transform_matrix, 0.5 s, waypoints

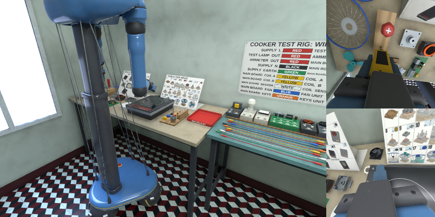R 502 28 160, 80 30 -51, 27 -95 -13, 0. L 408 710 194, -1 -1 -100, -1 -100 1, 46. Base. Camera -690 -987 612, 74 56 -38, 60 -80 -2
right matrix: 0.528 0.274 0.804 0.502 0.037 -0.953 0.301 0.028 0.848 -0.129 -0.513 0.160; gripper: 0.000
left matrix: 1.000 -0.008 -0.014 0.408 -0.008 -1.000 -0.005 0.710 -0.014 0.005 -1.000 0.194; gripper: 0.046
base: 0.000 0.000 0.000

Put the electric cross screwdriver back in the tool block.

right matrix: 0.529 0.275 0.803 0.501 0.044 -0.954 0.298 0.029 0.847 -0.122 -0.517 0.160
left matrix: 1.000 -0.008 -0.010 0.408 -0.008 -1.000 -0.003 0.710 -0.010 0.003 -1.000 0.164; gripper: 0.034
